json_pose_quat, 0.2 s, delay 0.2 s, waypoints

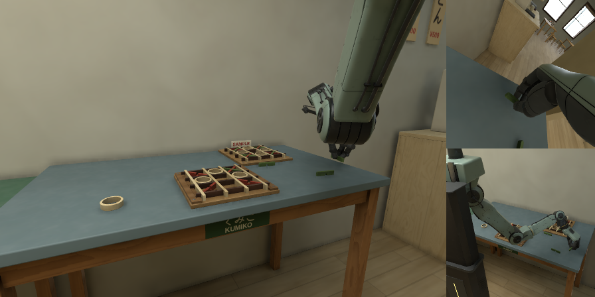R 466 -517 59, 1 0 -100, -29 -96 0, 4, tips 20 45 149, 30 69 150, 8 67 150, -14 50 72. Base. Camera -47 322 278, 84 -50 -22, -51 -86 0
{"arm": {"position": [0.466, -0.517, 0.059], "rotation": [0.001, 0.989, -0.146, 0.003], "gripper": 0.004, "thumb": [0.020, 0.045, 0.149], "index": [0.030, 0.069, 0.150], "middle": [0.008, 0.067, 0.150], "ring": [-0.014, 0.050, 0.072]}, "base": [0.000, 0.000, 0.000]}

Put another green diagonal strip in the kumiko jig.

{"arm": {"position": [0.472, -0.428, 0.089], "rotation": [0.010, 0.998, -0.066, 0.009], "gripper": 0.000, "thumb": [0.020, 0.050, 0.147], "index": [0.031, 0.069, 0.150], "middle": [0.008, 0.065, 0.149]}}
